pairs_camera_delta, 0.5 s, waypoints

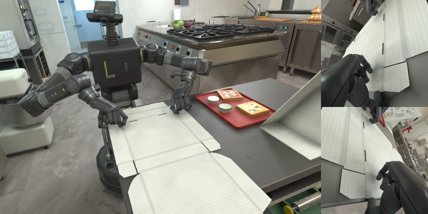R -184 88 791, 14 98 13, 97 -10 -22, 28, tips 15 17 107, 16 77 108, 6 44 74, -10 40 66, -21 39 60. L 97 27 873, 22 96 17, 67 -27 69, 29, tips 16 -16 107, 16 -76 108, 6 -44 75, -10 -40 66, -21 -39 59. Base. Camera 1279, -6 -89 -46

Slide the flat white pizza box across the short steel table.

R: position x=-48 y=-28 z=+67 rotation rx=+0.5 ry=-0.4 rz=-0.4 grip=-1 thumb thumb_x=+5 thumb_y=+2 thumb_z=-1 index index_x=+0 index_y=+0 index_z=+0 middle middle_x=-1 middle_y=+0 middle_z=+0 ring ring_x=+0 ring_y=+0 ring_z=+1 little little_x=+0 little_y=+0 little_z=+1 | L: position x=-56 y=-28 z=+65 rotation rx=+0.2 ry=-0.3 rz=+0.5 grip=-4 thumb thumb_x=+4 thumb_y=-3 thumb_z=-2 middle middle_x=+0 middle_y=+0 middle_z=+0 ring ring_x=+0 ring_y=+0 ring_z=+0 little little_x=-1 little_y=+0 little_z=+1 | base forward=+0 left=+0 turn_left=+0.0
